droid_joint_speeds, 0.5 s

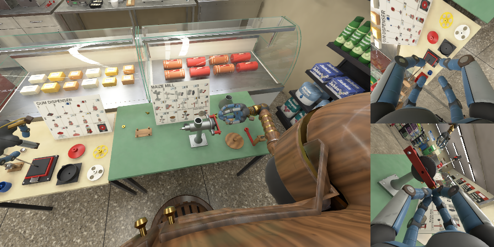R joints 85 35 -68 66 120 -106 -24, 545 -424 188, 17 99 0, 95 -17 26, 6, tips 0 -14 176, 13 -1 175, 0 11 175, -12 -1 175. L joints 89 70 -79 131 -122 100 -83, 564 518 384, 37 21 -91, -35 -87 -34, 56, tips 0 38 179, 38 0 179, 0 -38 179, -37 0 179. Torso joints 468. Base. Camera 102 -24 901, 53 -19 -82, -34 -94 0

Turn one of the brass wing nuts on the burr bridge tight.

[-0.08, -0.10, 0.21, 0.02, -0.14, -0.08, -1.78, 0.90, 0.000, -0.018, 0.009, 0.026, 0.001, 0.016, 0.000, 0.032, 0.017, -0.029, 0.001, 0.017, 0.00, 0.00, 0.00, 0.00, 0.00, 0.00, 0.00, 0.71, 0.000, 0.000, 0.000, 0.000, 0.000, 0.000, 0.000, 0.000, 0.000, 0.000, 0.000, 0.000, -0.001, 0.000, 0.000, 0.000]
